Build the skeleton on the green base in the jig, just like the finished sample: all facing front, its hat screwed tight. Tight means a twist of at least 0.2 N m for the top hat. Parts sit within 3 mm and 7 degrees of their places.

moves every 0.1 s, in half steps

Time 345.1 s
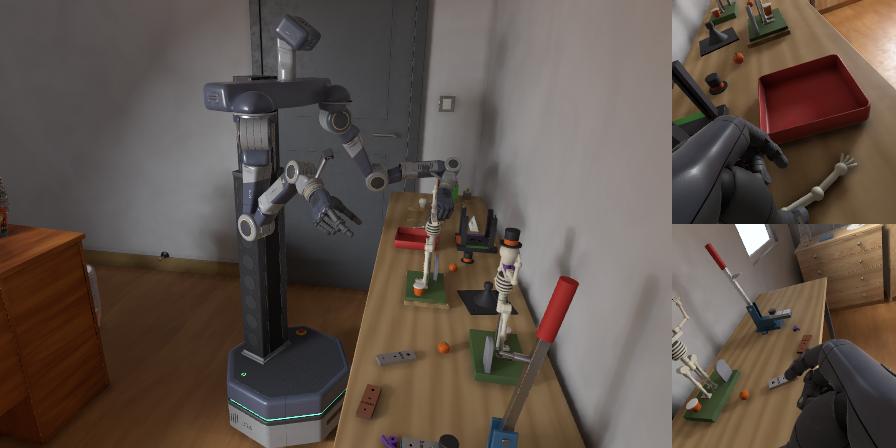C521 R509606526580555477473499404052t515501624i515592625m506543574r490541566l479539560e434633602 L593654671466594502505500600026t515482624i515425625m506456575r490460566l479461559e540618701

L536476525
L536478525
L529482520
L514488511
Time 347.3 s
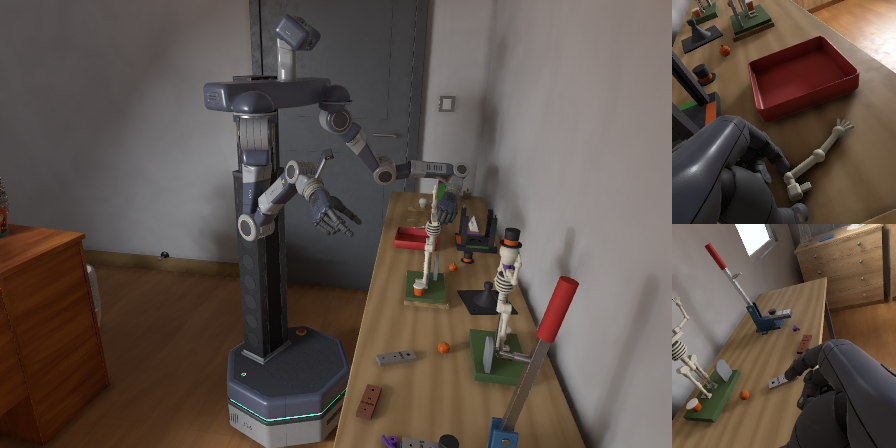C521 R509606526580555477473499404052t515501624i515592625m506543574r490541566l479539560e434633602 L598660676466594506517500599021t516479625i515430625m506456575r490460566l479461559e548612701

Li500505500
Lt499495500i500505500
Lt499494500i500505500
Lt499493500i500505500
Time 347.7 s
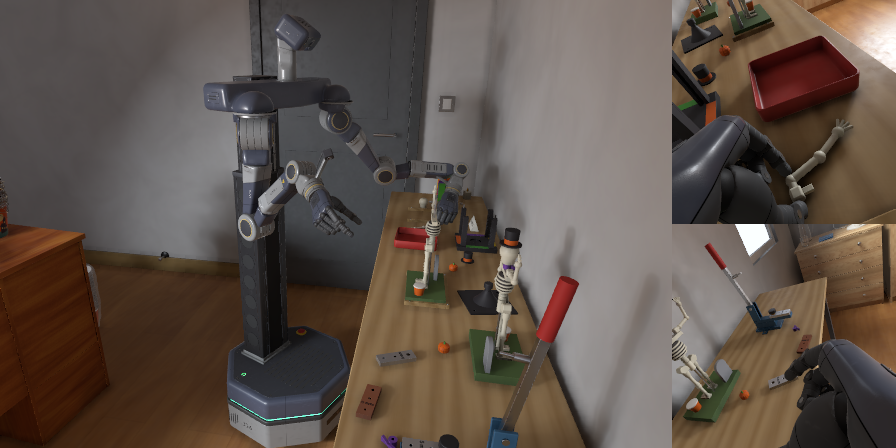C521 R509606526580555477473499404052t515501624i515592625m506543574r490541566l479539560e434633602 L598660677466594506517500599016t516477625i515435626m506456575r490460566l479461559e548611701

Lt499493499i500505500
L497500499i500504499m500500499
L497488499t499490497i501508497m500500497r500500498l500500498
L497472499t500490497i502509497r500500497
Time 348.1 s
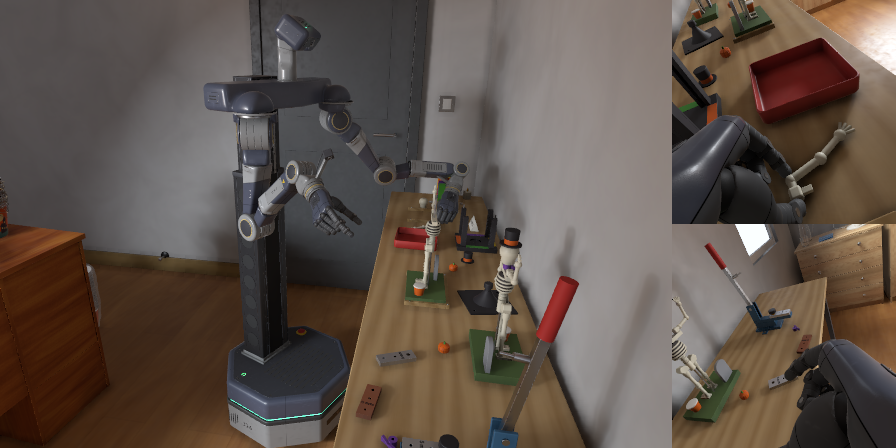C521 R509606526580555477473499404052t515501624i515592625m506543574r490541566l479539560e434633602 L598658676466594506517500599013t515475625i515436626m506456573r490460565l479461558e548612701

L497466499t500493498i501507498m500500497l501500497
R496500500 L497470499t501495499i501505499m500500497r500500497
L496482502i500505499m500500497l500500498
Lm500500497r499499498l500499498
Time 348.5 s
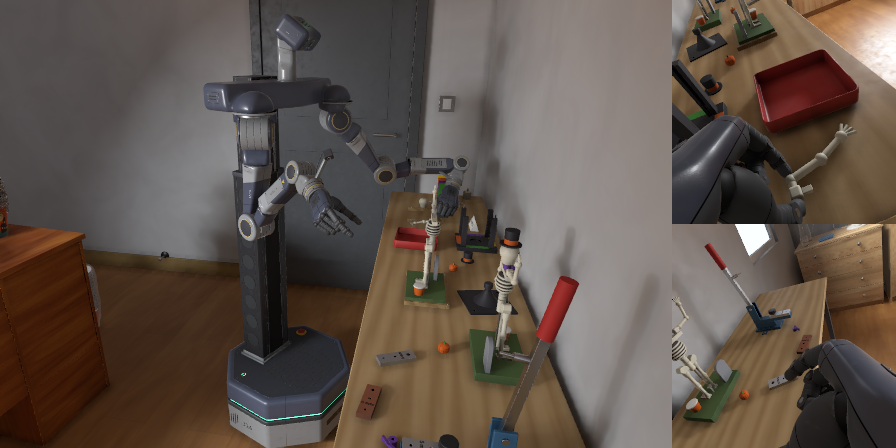C521 R509606526580555477473499404052t515501624i515592625m506543574r490541566l479539560e434633602 L598653676466594505517500599014t515475624i515436626m506456569r491460561l479460555e548611702

hold
hold
L480480500
L464462499501500497500e472516526
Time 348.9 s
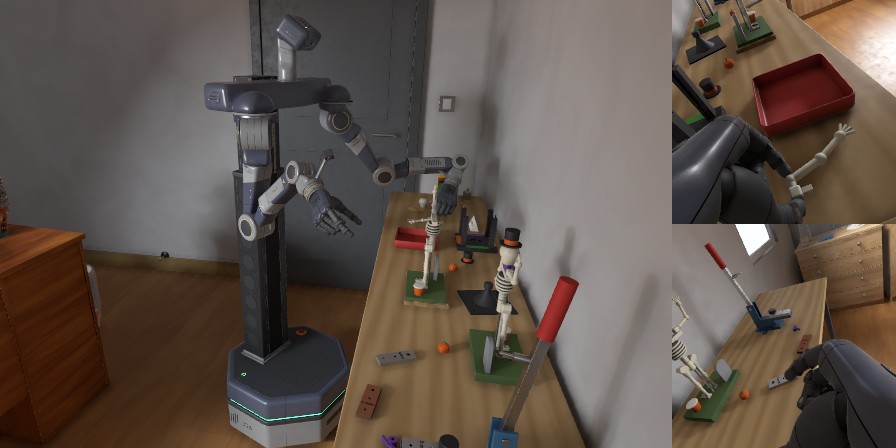C521 R509606526580555477473499404052t515501624i515592625m506543574r490541566l479539560e434633602 L595650676466594505517500599014t515475624i515436626m507456568r490459560l479459555e547612702

L458458480500500491500e463520530
L459460453497502484500e463522519
L461460425494502478500e465520514
L465462408493500475500e470516512
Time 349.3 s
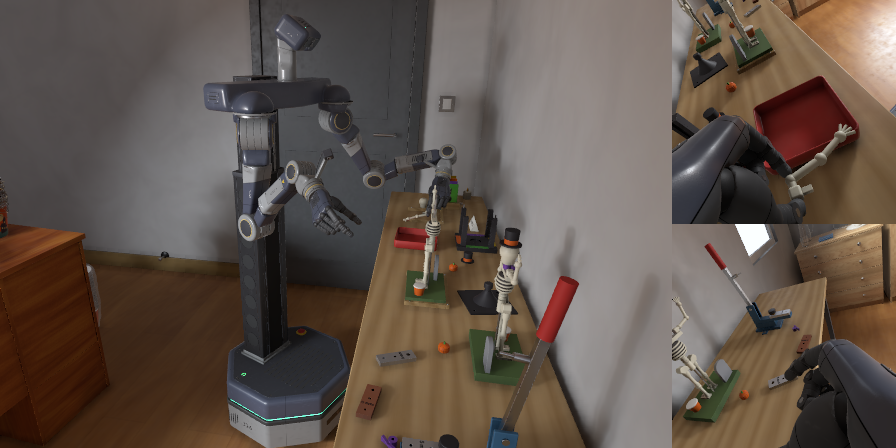C521 R509606526580555477473499404052t515501624i515592625m506543574r490541566l479539560e434633602 L588642664480598504518500598014t515475624i515436626m507456568r490459560l479459555e539617707

L464462402493500470500t501494499i501507498e474518496
L462462403493502470500t501493499i501508498m500500499r500499499l500500499e477522480
L462464403493502470500t501492499m500500498r500499498e483520473
L464464402493500470500t501495499i501505498e487516473
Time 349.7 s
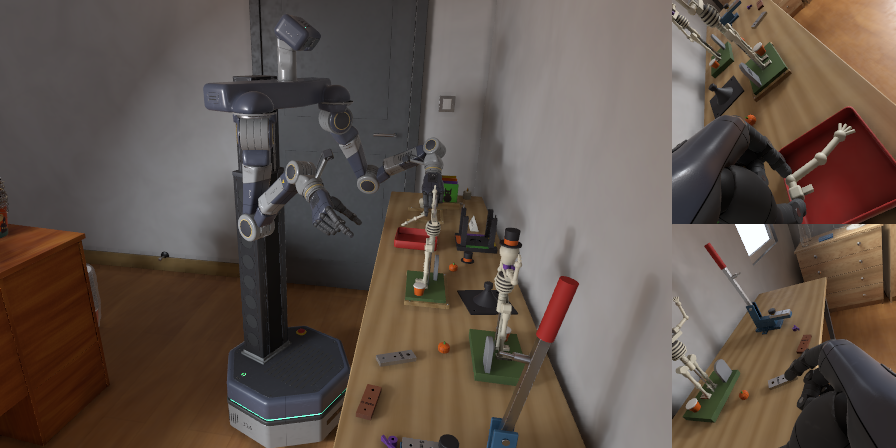C521 R509606526580555477473499404052t515501624i515592625m506543574r490541566l479539560e434633602 L581634642503600499519500598014t516475625i515436626m507456566r490458559l478459554e534621705

L464464402493500470500m499500500e494512472
L463464405493502470500m500500501r500500501e501508473
L463464405493502470500t500495499l501500501
L465464404493502470500
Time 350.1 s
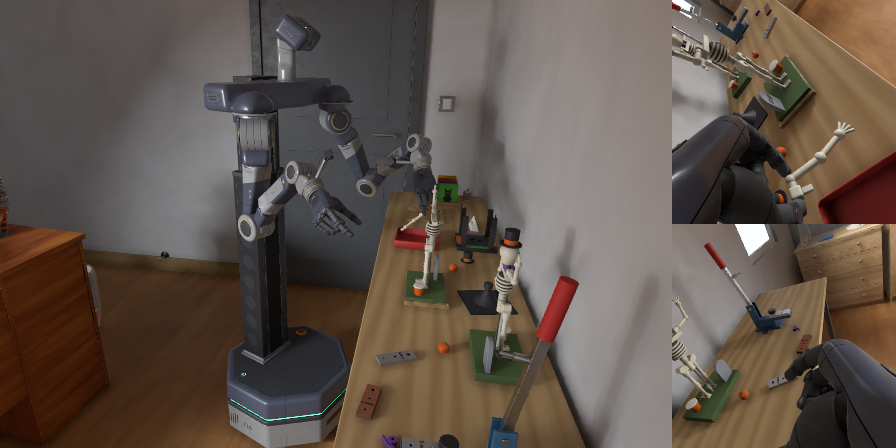C521 R509606526580555477473499404052t515501624i515592625m506543574r490541566l479539560e434633602 L574626620526597494520500598014t516475624i515436625m507456567r490458560l479459554e534623698

L465466404493502470500e514500458
L466466406493502470500
L463466405493500470500
L463466405493500470500t501493499i501507499
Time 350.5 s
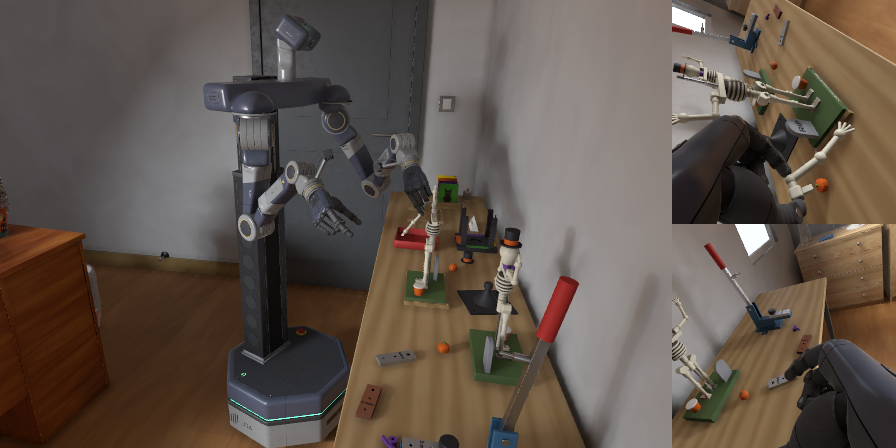C521 R509606526580555477473499404052t515501624i515592625m506543574r490541566l479539560e434633602 L567618599546588490520500598014t516475624i515436625m507456567r490458560l479459554e539621688

L466466406492502468500t501492499m500500499r500500499l500500499
L466466406492502468500i501509498r500500498l500500498
L465466404493502470500t500491498i501510497m500499498r500499497
L465466404493502470500m500499498l500499498
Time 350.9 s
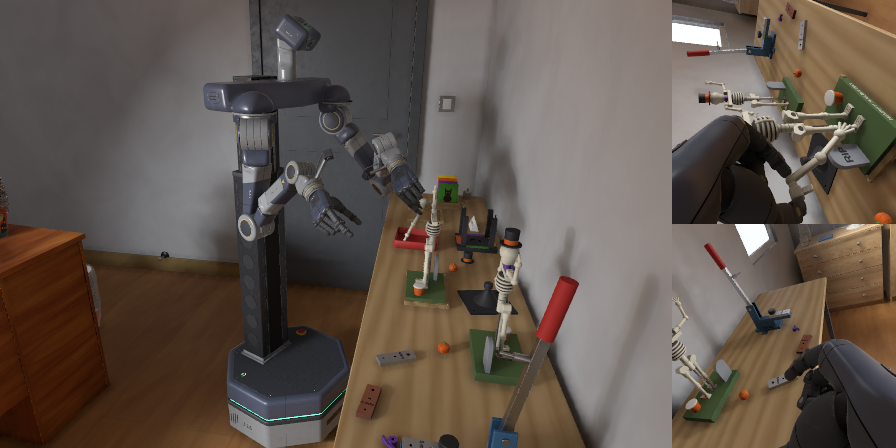C521 R509606526580555477473499404052t515501624i515592625m506543574r490541566l479539560e434633602 L560610577565574485522500598013t516475625i515436625m507456565r490458558l478459553e546615673

L466468406493502470500m500499498r500499498
L466468406493502470500t501491498m500500498e510460421
L466468406492502468500e505458419
L467468409493502470500e495460421
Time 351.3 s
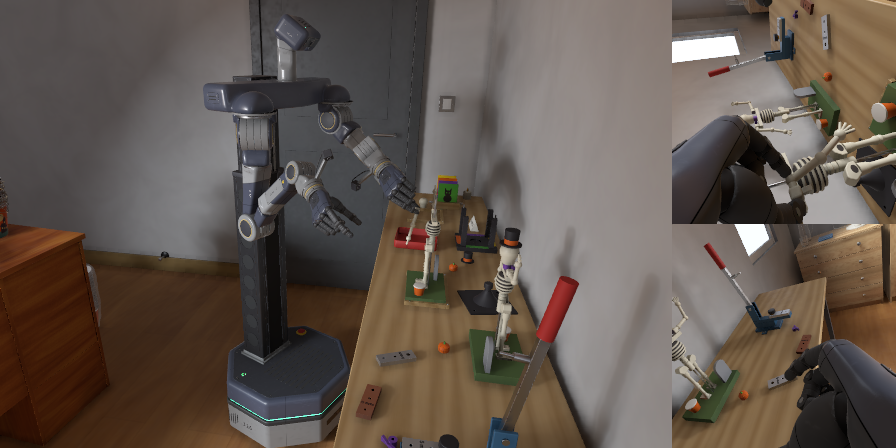C521 R509606526580555477472499404052t515501624i515592625m506543574r490541566l479539560e434633602 L553603555580556481523500597014t516475625i515437625m507455563r490457556l478458551e548607655

L472472416494500472500e487462429
L477476427495500476500
L495484445496502482500
L512490464497502488500
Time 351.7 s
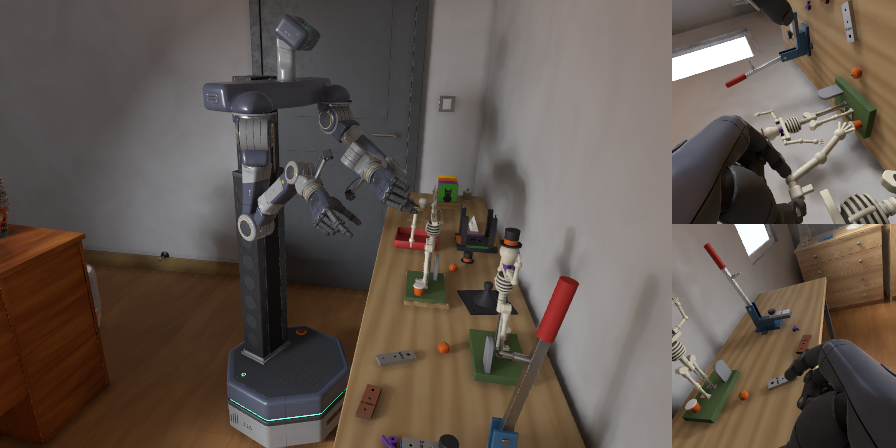C521 R509606526580555477473499404052t515501624i515592625m506543574r490541566l479539560e434633603 L550597540588542479523499597014t516475625i515437625m507455563r490457556l478458551e545599641

L527496481497500493500
L533502491t501494499i501506499
L537504499t501495499i501505499m500500502r500501501l501501501
L536504501m500501503r500501502l501501502
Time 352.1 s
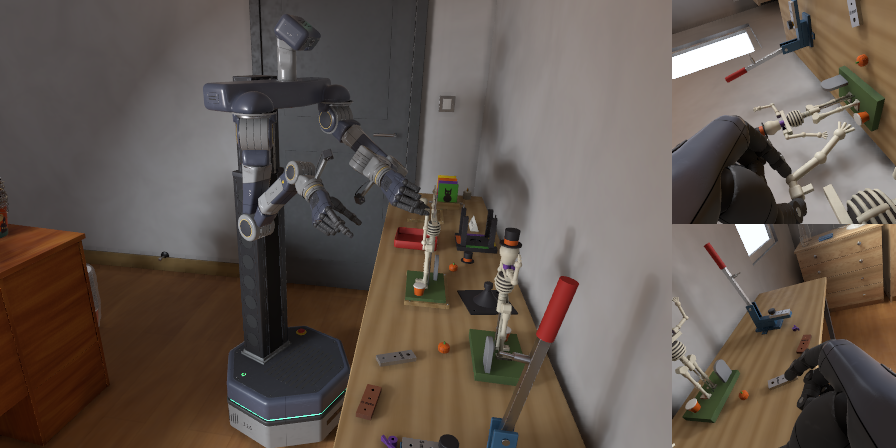C521 R509606526580555477473499404052t515501624i515592625m506543574r490541566l479539560e434633603 L557598537589540479523500597014t516475625i515436626m507456564r490458557l478459552e546598641

L529508502t500496499m500501504r500501503
L524514500l500500502
L513510500
L503504503
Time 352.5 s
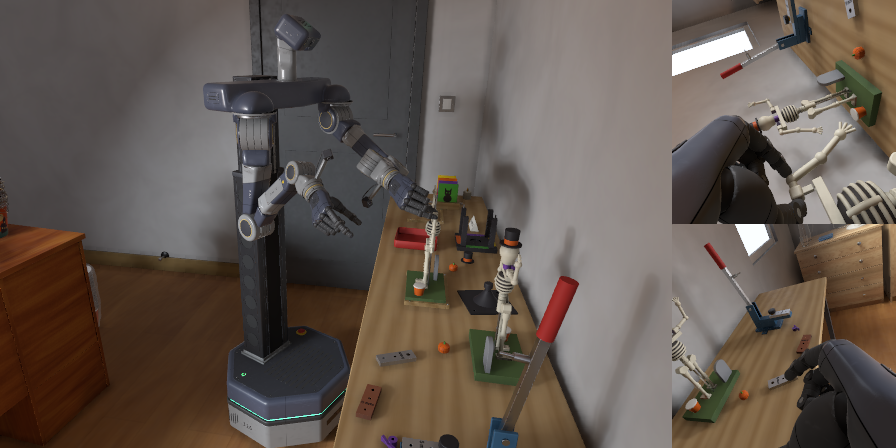C521 R509606526580555477473499404052t515501624i515592625m506543574r490541566l479539560e434633603 L562600537589540479523500597014t516475624i515436626m507456567r490458560l478459554e547598643

hold
L499498503
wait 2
L500498504
hold
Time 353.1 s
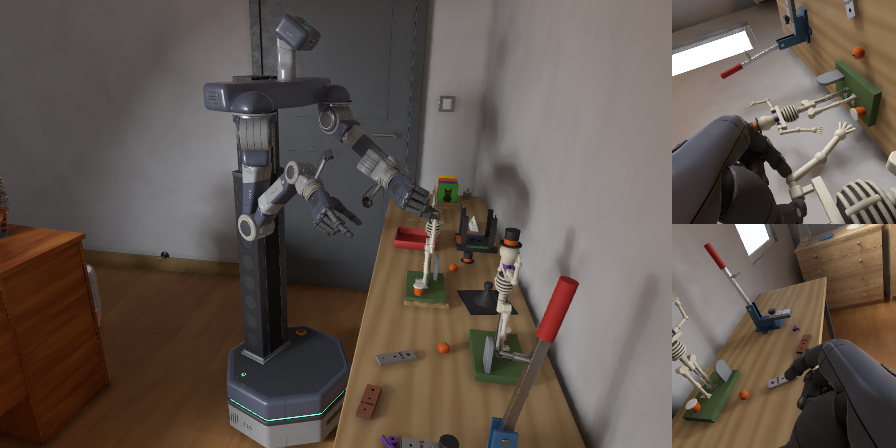C521 R509606526580555477473499404052t515501624i515592625m506543574r490541566l479539560e434633603 L562600537589540479523500597014t516475624i515436626m507456567r490458560l478459554e547599643

L500498504
hold
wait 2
L501498502499498503500
L503498501497498503500
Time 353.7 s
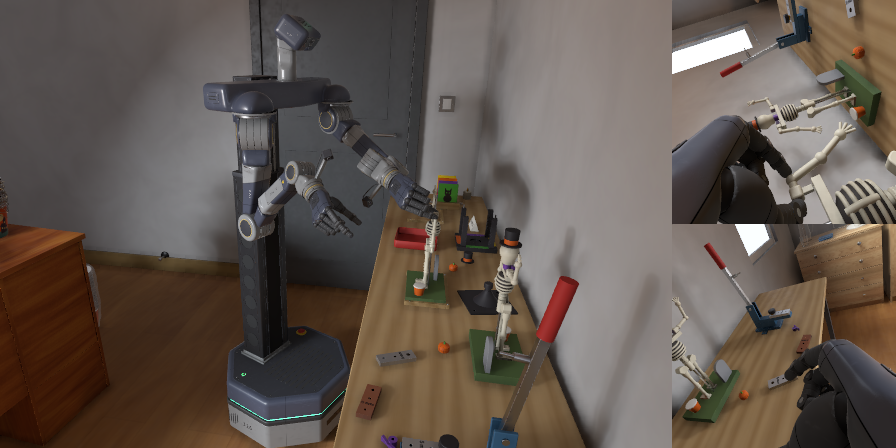C521 R509606526580555477473499404052t515501624i515592625m506543574r490541566l479539560e434633603 L562600537589541479522501597014t516475624i515436626m507456567r490458560l478459554e547599643

hold
hold
L499502503
L499504503
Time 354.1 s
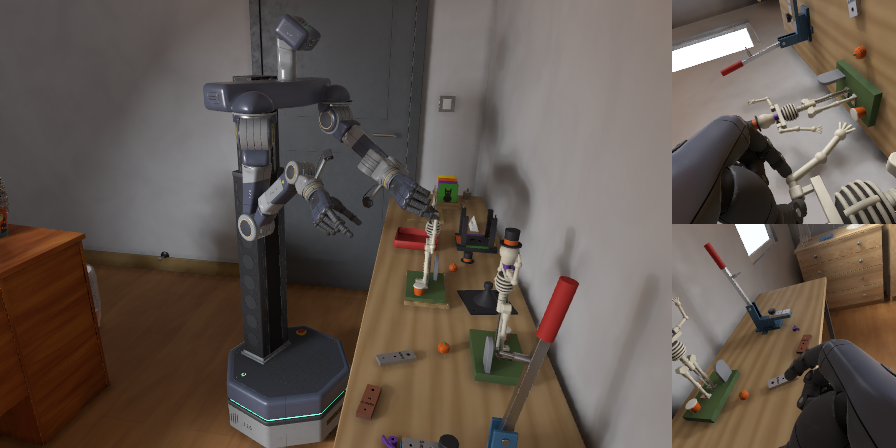C521 R509606526580555477473499404052t515501624i515592625m506543574r490541566l479539560e434633603 L562601537589541479522501597014t516475624i515436626m507456567r490458560l478459554e547599643

L499504503
L499502503
L499502503
hold
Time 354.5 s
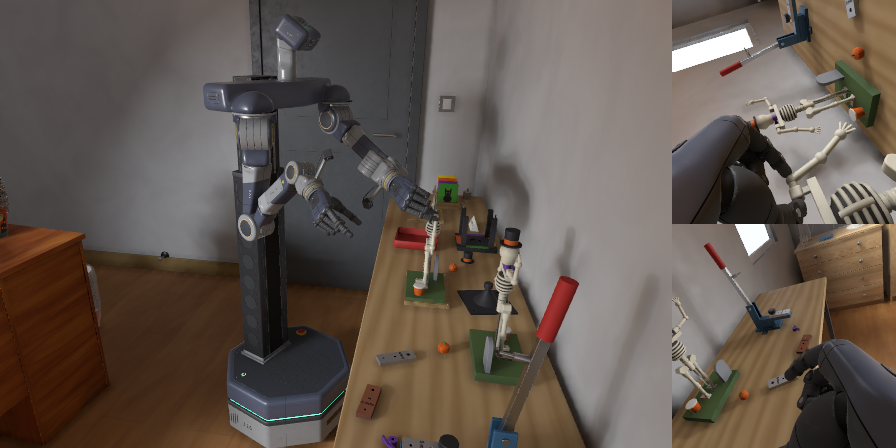C521 R509606526580555477473499404052t515501624i515592625m506543574r490541566l479539560e434633603 L562601537589541479522501597014t516475624i515436626m507456567r490458560l478459554e547599644

hold
hold
L499500503
L499502503499500498500
L499506503498498496500
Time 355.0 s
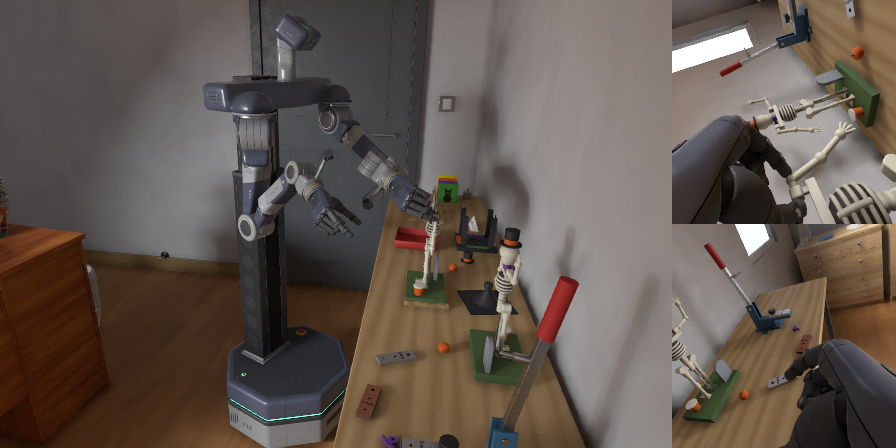C521 R509606526580555477473499404052t515501624i515592625m506543574r490541566l479539560e434633603 L562602537589541479522501597014t516475624i515436626m507456567r490458560l478459554e547600644

L499508503
L499506503
hold
hold
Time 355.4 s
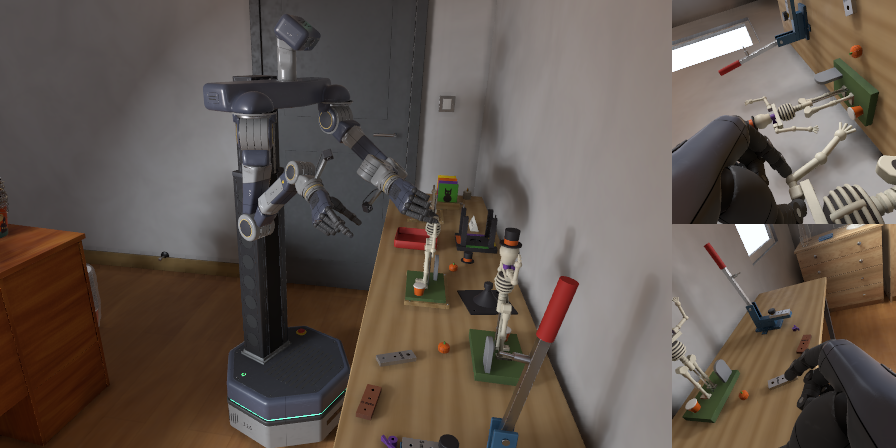C521 R509606526580555477473499404052t515501624i515592625m506543574r490541566l479539560e434633603 L563603537589540480522502598014t516475624i515436626m507456567r490458560l478459554e546600644

hold
R491476480502502504500 Lt500497499i500503499
R483454457503504507500 Lt501500500i500501500
R478444442504504509500 Lt500502500i500499500
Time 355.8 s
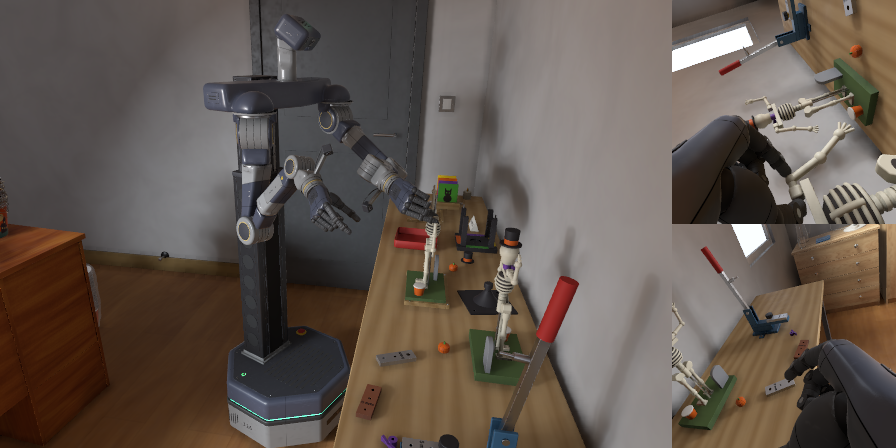C521 R507601521578558476471500404052t515501624i515592625m506543574r490541566l479539560e435633589 L563603537589540480522502598015t516476624i515435626m507456567r490458560l478459554e546600644

R479440439505504511500 Lt500503500i500497500
R482446451502504510500 Lt500504500i500496500
R485458467502504508500 L495496504t500506500i500491500m500500502r500500502l500500501
R491476484 L478484510t499503500m500501503l501501503
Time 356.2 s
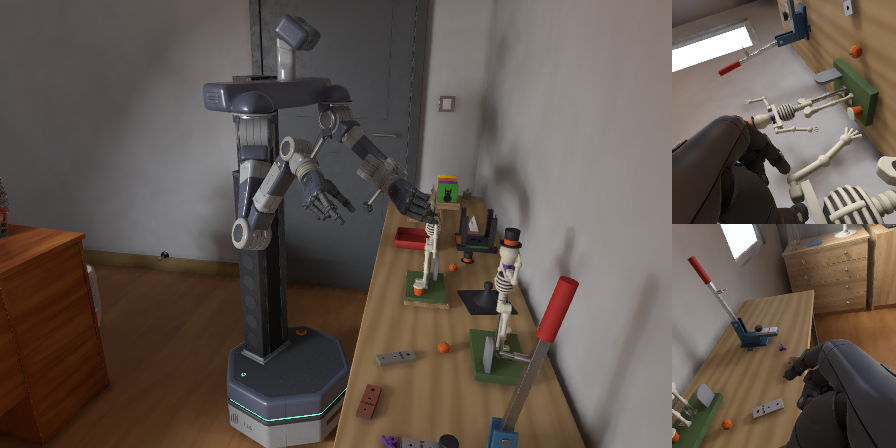C521 R503591509573564476468500405052t515501624i515592625m506543574r490541566l479539560e437625564 L562603537589540480522501598022t516480624i515430626m507456568r490459560l478459555e546600644

L458474513t499501500m500500505r500500502l501501504
L450478512496494506500m499500504r500500502l501501503
L454492510490488511500m499499503r500500502l500500502e482500480
L466508507485482516500r500500502l500500501
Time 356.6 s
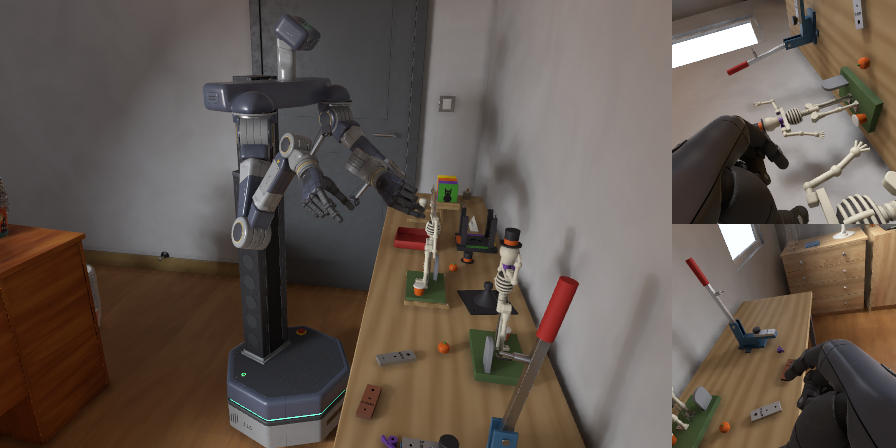C521 R502590509573564476468500405052t515501624i515592625m506543574r490541566l479539560e437625562 L553600539588543482517506598025t515481624i515425626m506457573r490459563l479461558e544600641

L476518505482476519500m500500501r500500502l500500501
L482524504481476522500
L485526505481476522500r500501501
L486526504482476519500
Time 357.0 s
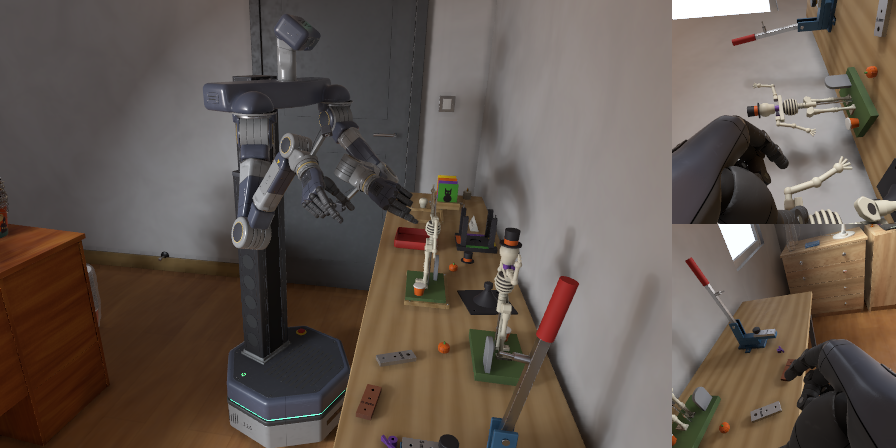C521 R503590509573564476468500405052t515501624i515592625m506543574r490541566l479539560e437625562 L548605540583555491497521598025t515481624i515425626m506457574r490459565l479461559e537603638

L486524502482476519500r500501501
L486526502481476522500
L486526504481476522500
L486526504482476519500
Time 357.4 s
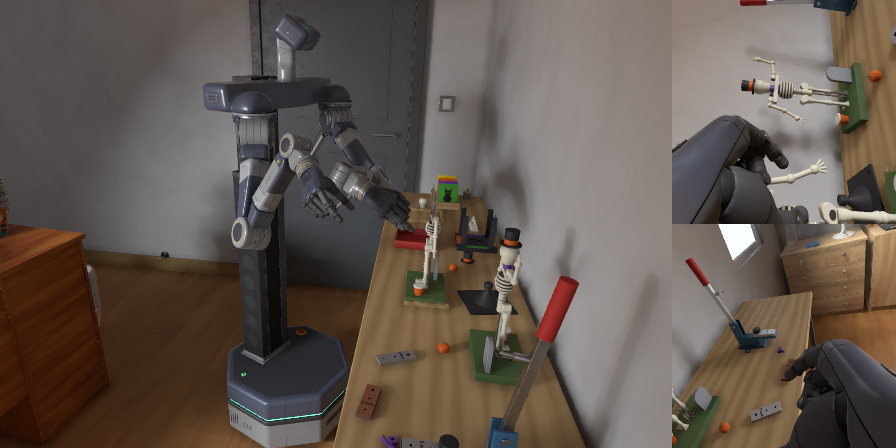C521 R503590509573564476468500405052t515501624i515592625m506543574r490541566l479539560e437625562 L545612540574567497475532592025t515481624i515425626m506457574r490460566l479461559e531606635

L486526504482476519500
L486526504481476522500
L486526504481476520500
L486526504481478520500
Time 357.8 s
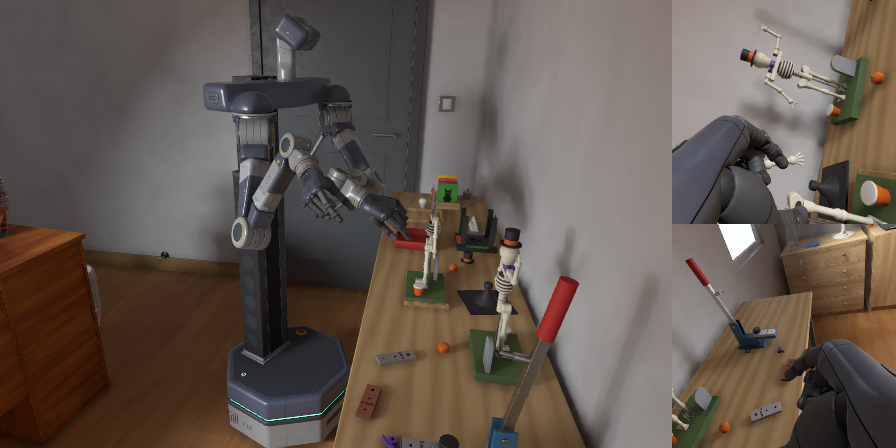C521 R503590509573564476468500405052t515501624i515592625m506543574r490541566l479539560e437625562 L541618540563577500454538580025t515481624i515425626m506457574r490460566l479461559e526607633

L486526504481478522500
L486526504483476521500
L487526506482476519500
L487524506481476520500
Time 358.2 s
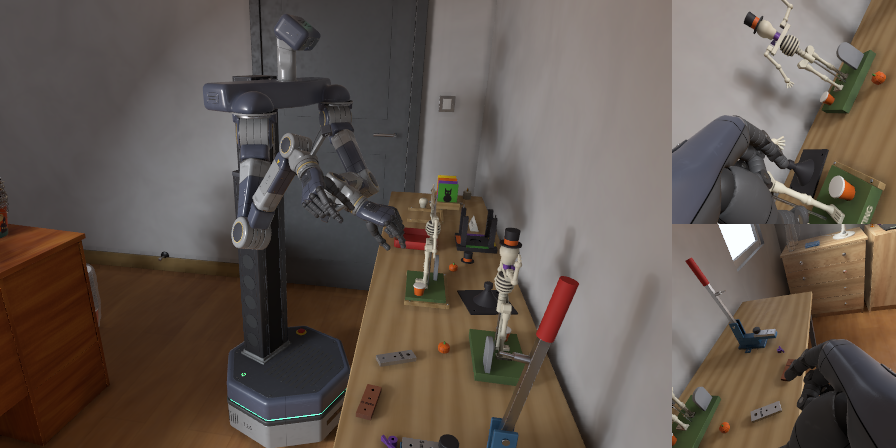C521 R503590509573564476468500405052t515501624i515592625m506543574r490541566l479539560e437625562 L538625541550586498434540564025t515481624i515425626m506457574r490460566l479461559e521608632

L487526506481476522500
L486528504481476522500
L486528504481476522500
L487526506482478519500
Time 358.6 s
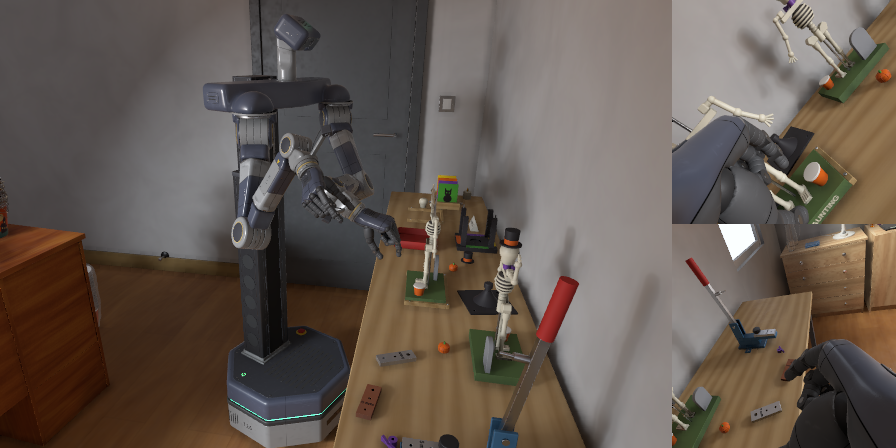C521 R503590509573564476468500405052t515501624i515592625m506543574r490541566l479539560e437625562 L535632541536593493418535545025t515481624i515425626m506457574r490460566l479461559e517609631

L488528508482478519500
L487528506481476522500
L487526506481476522500
L487528506481476522500
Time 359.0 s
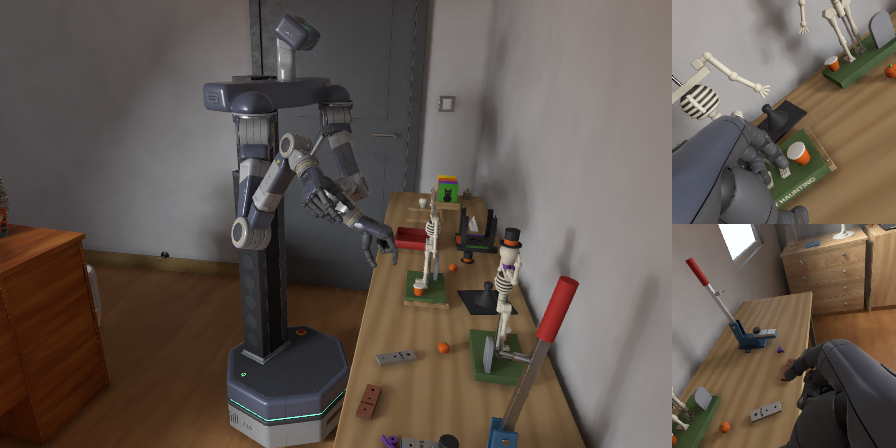C521 R503590509573564476468500405052t515501624i515592625m506543574r490541566l479539560e437625562 L532638541523596485407526524025t515481624i515425626m506457574r490460566l479461559e514610631

L485528507481476520500
L485528507482476519500
L487528506483478521500
L487526506483478521500
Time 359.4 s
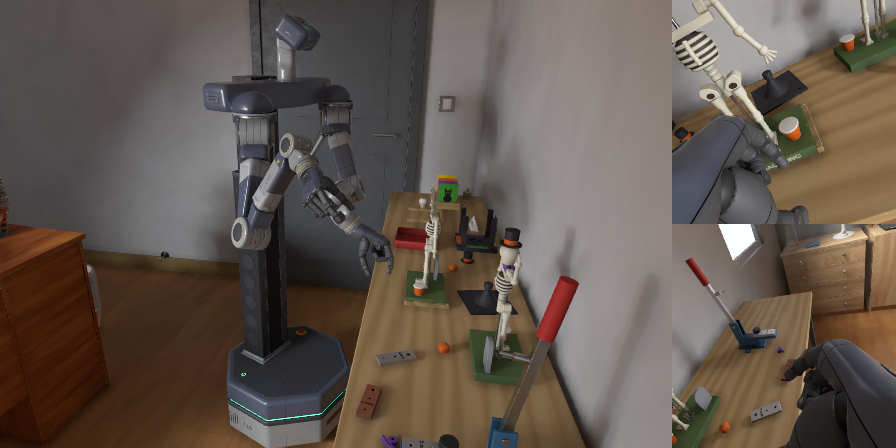C521 R503590509573564476468500405052t515501624i515592625m506543574r490541566l479539560e437625562 L528645542511596475401512504025t515481624i515425626m506457574r490460566l479461559e511612632

L488522508484480518500
L492518506488484512500
L494514505491488509500
hold
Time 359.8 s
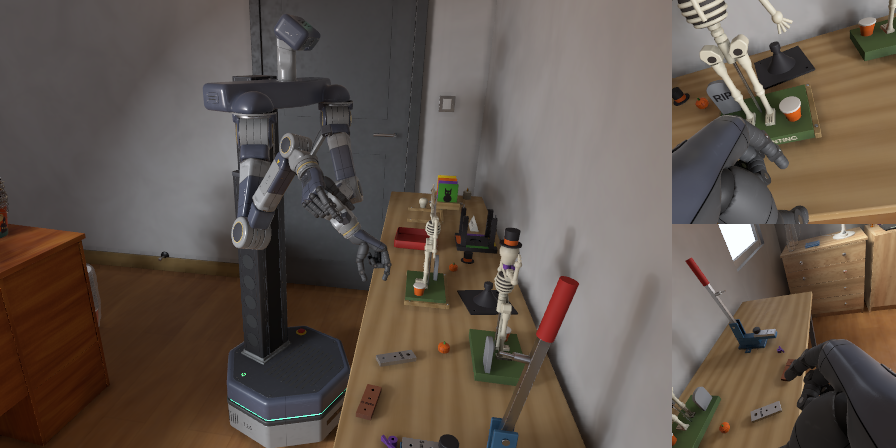C521 R503590509573564476468500405052t515501624i515592625m506543574r490541566l479539560e437625562 L526649542505594467400501490025t515481624i515425626m506457574r490460566l479461559e509614634

L498500501499500503500
L498498501
Le508498498
hold
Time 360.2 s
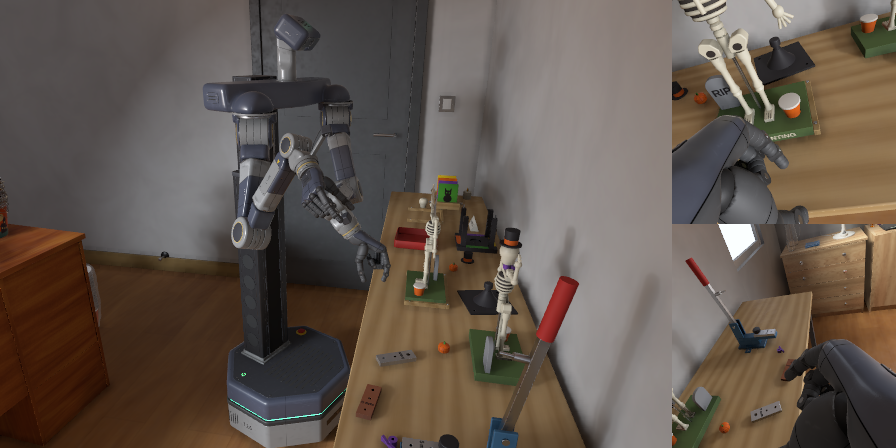C521 R503590509573564476468500405052t515501624i515592625m506543574r490541566l479539560e437625562 L525650542503594466400500490025t515481624i515425626m506457574r490460566l479461559e510614634

hold
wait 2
R500498504
R501496506
hold
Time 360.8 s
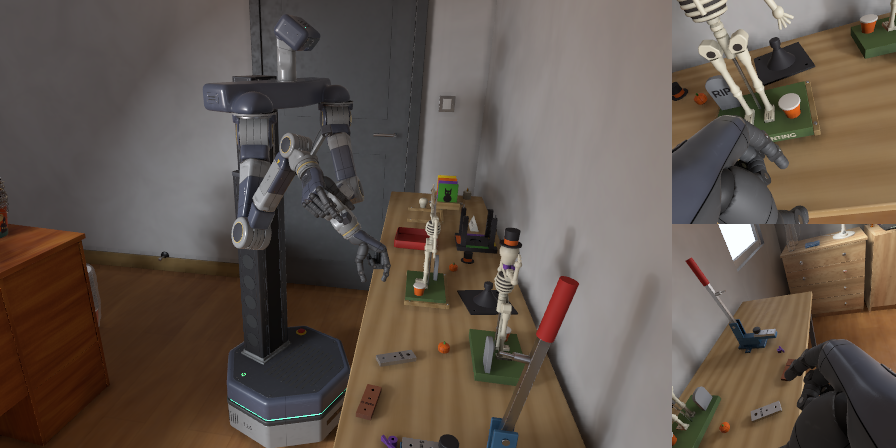C521 R503590509573564476468500405052t515501624i515592625m506543574r490541566l479539560e437625562 L526650542503594466400500490025t515481624i515425626m506457574r490460566l479461559e510614634

hold
hold
B500499500
B501495502
B502490504
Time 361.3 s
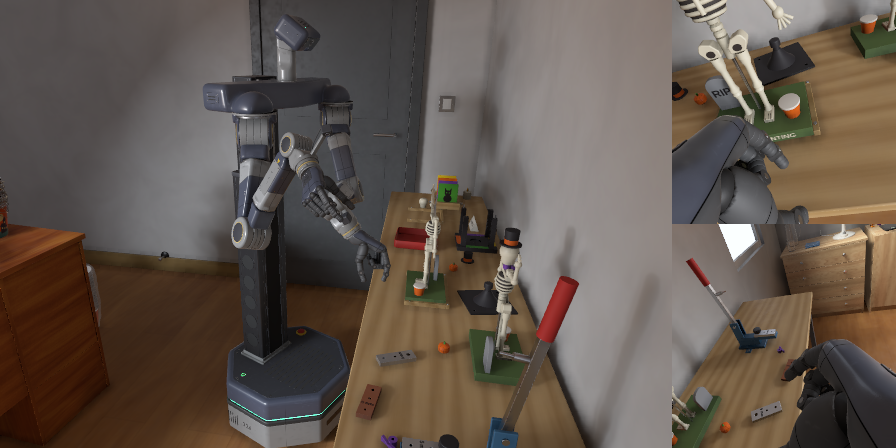C521 R503589509573564476468500405052t515501624i515592625m506543574r490541566l479539560e437625561 L526650542503594466400500490025t515481624i515425626m506457574r490460566l479461559e510614633

B502485506
B503480507
B504474509
B505469511
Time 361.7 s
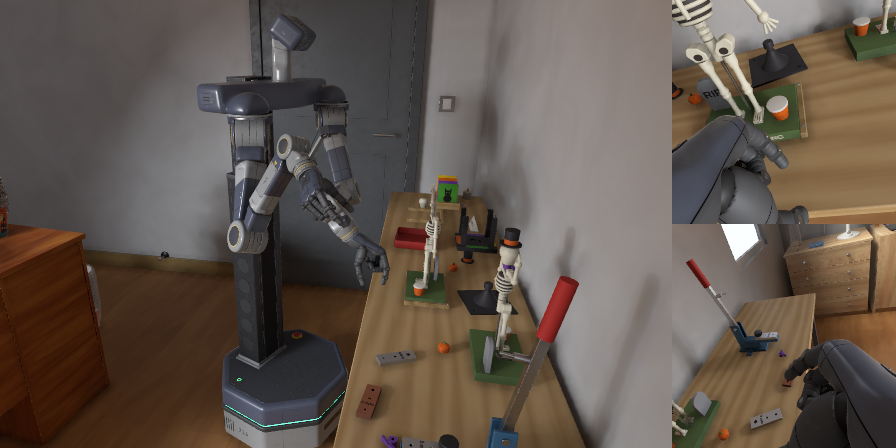C521 R502589502573564477470500405052t515501624i515592625m506543574r490541566l479539560e435625553 L524650536504594466401500488025t515481624i515425626m506457574r490460566l479461559e506613626

B506465513
B507461514
B507456516
B507453518
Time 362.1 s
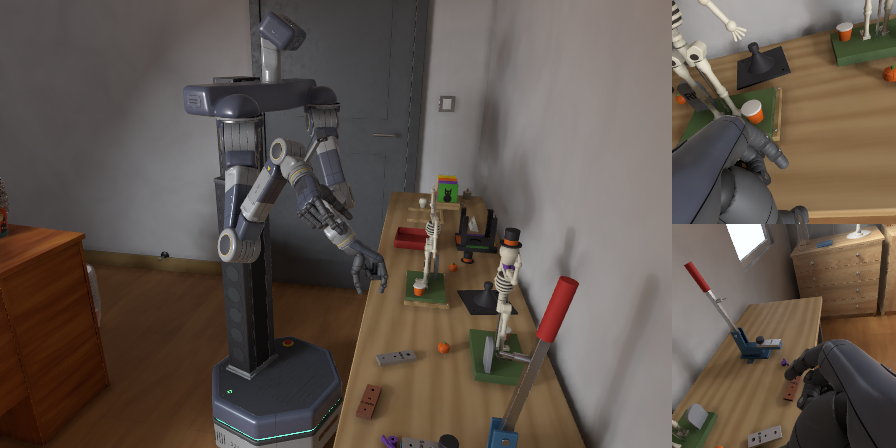C521 R501589489574564481474500403052t515501624i515592625m506543574r490541566l479539560e432625536 L522650523506594467401500484025t515481624i515425626m506457574r490460566l479461559e500613613

B508449519
L499498503 B509446519
B510443520
B511441522
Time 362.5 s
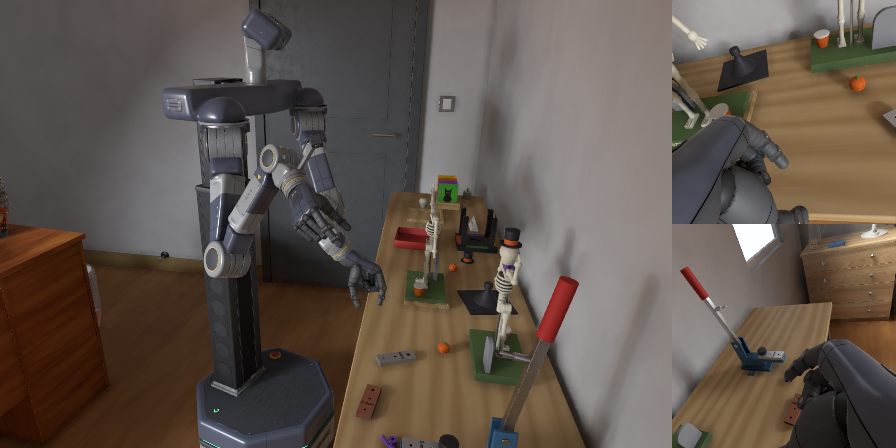C521 R501589470575564485480500402052t515501624i515592625m506543574r490541566l479539560e429625513 L519650506508594467403500478025t515481624i515425626m506457574r490460566l479461559e492614594

B511439523
B511438523
B511437523
B511436523
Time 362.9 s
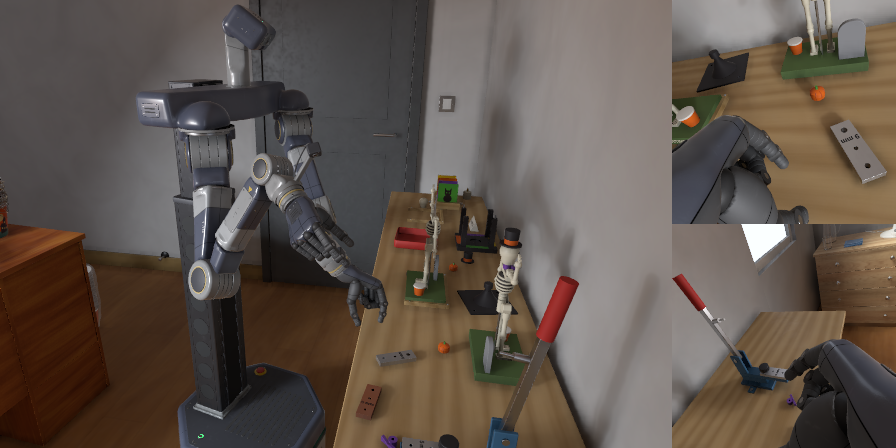C521 R502589448576564491487500401052t515501624i515592625m506543574r490541566l479539560e427625486 L518650485510594468404500471025t515481624i515425626m506457574r490460566l479461559e485614572

B511436524
B511436524
B511436523
B511438523
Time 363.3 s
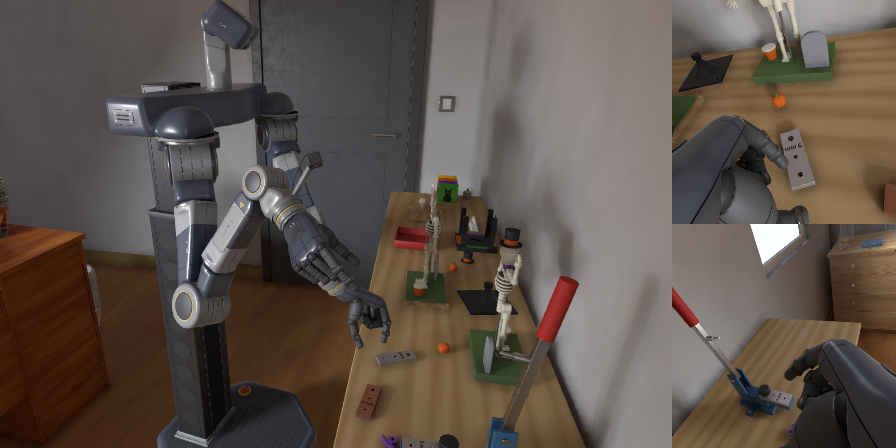C521 R505589426577564496495500400052t515501624i515592625m506543574r490541566l479539560e427625459 L518650464512594469407500464025t515481624i515425626m506457574r490460566l479461559e478614548

B510440522
R500498504 B510441522
B510443521
B509447520
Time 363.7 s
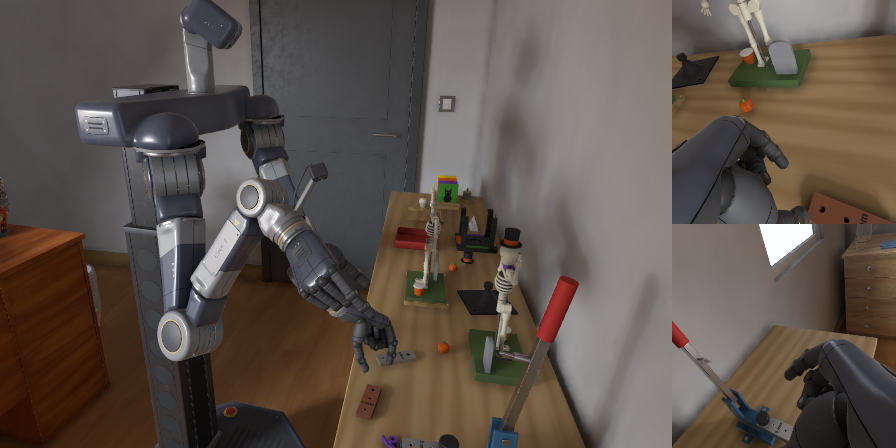C521 R509589406577564501502500400052t515501624i515592625m506543574r490541566l479539560e430625433 L519650445515594470409500457025t515481624i515425626m506457574r490460566l479461559e474614526

B508450518
B508453517
B507457515
B506462514
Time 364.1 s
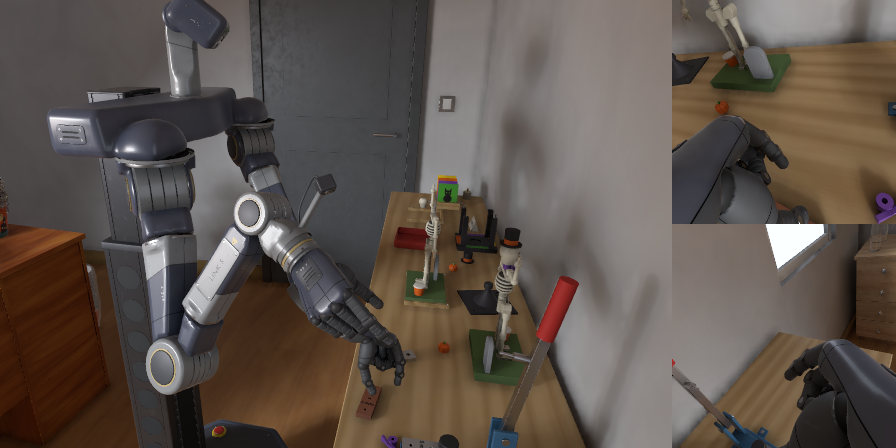C521 R513590390577564506507500400052t515501624i515592625m506543574r490541566l479539560e432625413 L521650429516594470412500453025t515481624i515425626m506457574r490460566l479461559e472614508

B506466513
B505471511
B504476509
B503480507
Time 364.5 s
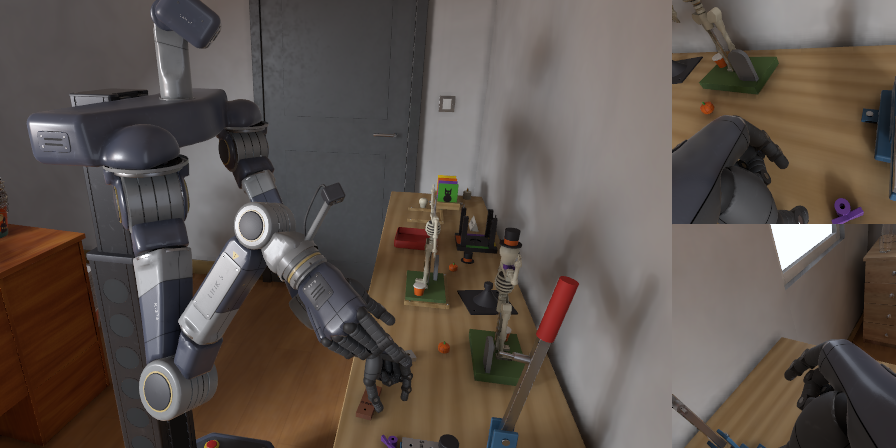C521 R516590380576564508510500401052t515501624i515592625m506543574r490541566l479539560e435625400 L523650419517594471414500450025t515481624i515425626m506457574r490460566l479461559e471614496

B502485505
B501491503
hold
hold
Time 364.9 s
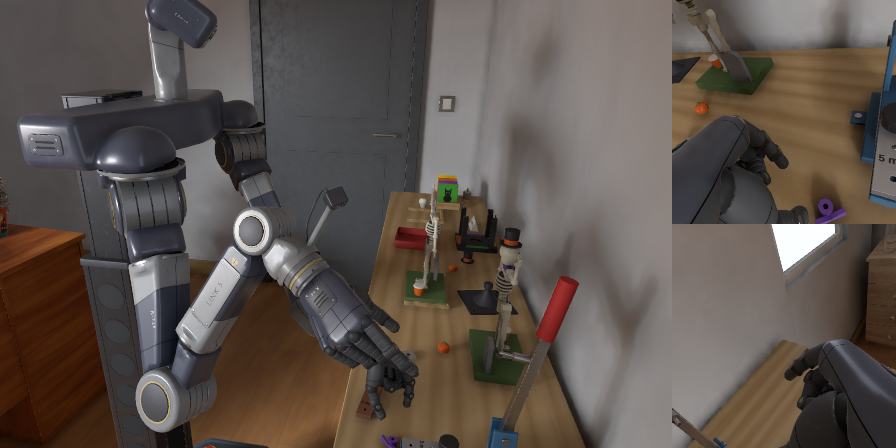C521 R517590376576564509511500401052t515501624i515592625m506543574r490541566l479539560e435625396 L524650416517594471414500449025t515481624i515425626m506457574r490460566l479461559e471614493

hold
hold
hold
L490498487
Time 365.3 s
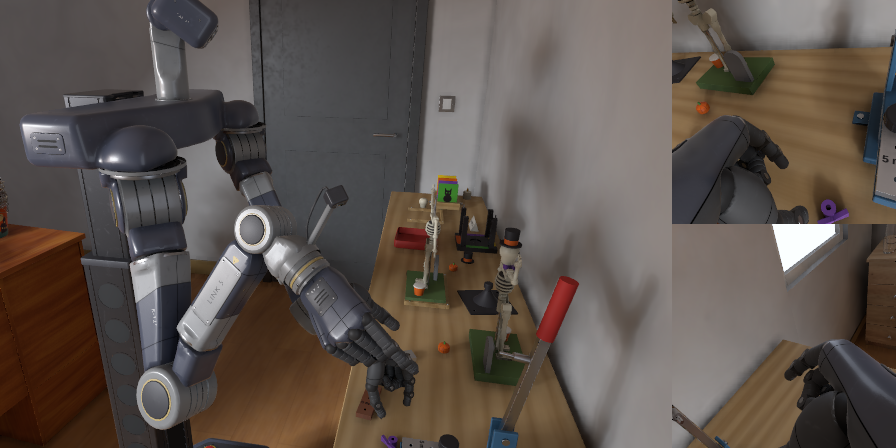C521 R517589377576564509511500401052t515501624i515592625m506543574r490541566l479539560e435625396 L524650417517594471414500449025t515481624i515425626m506457574r490460566l479461559e471614493

L482498475
L481498473
L485498481
L491498489498502501500
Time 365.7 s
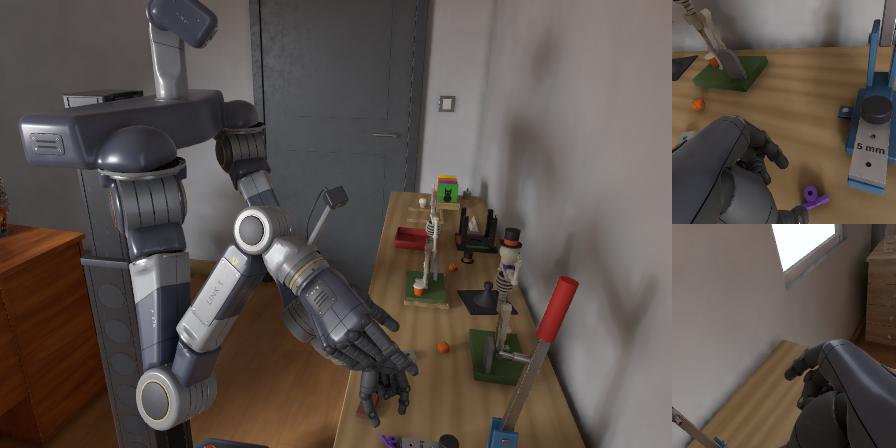C521 R517589377576564509511500401052t515501624i515592625m506543574r490541566l479539560e435625396 L520650411518594471414500449025t515481624i515425626m506457574r490460566l479461559e470611488

hold
hold
hold
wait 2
L499500503
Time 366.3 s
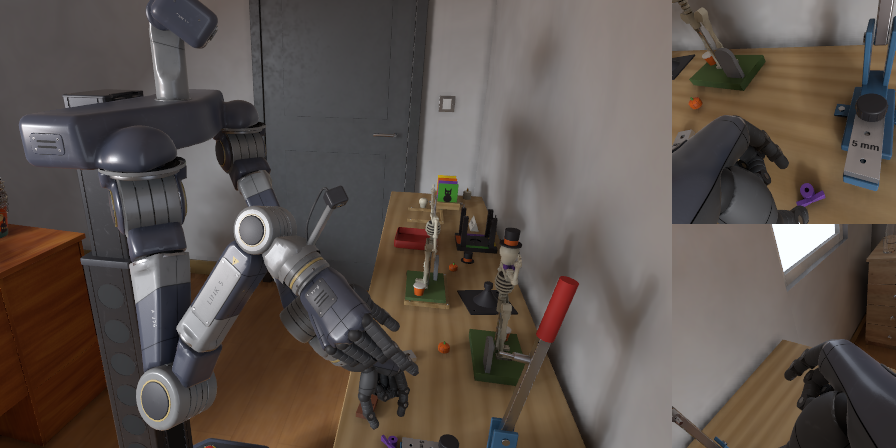C521 R517589377576564509511500401052t515501624i515592625m506543574r490541566l479539560e435625396 L520650410517594470414500450025t515481624i515425626m506457574r490460566l479461559e469611488

L500500504
hold
hold
hold
L501518497t500495500i500506500
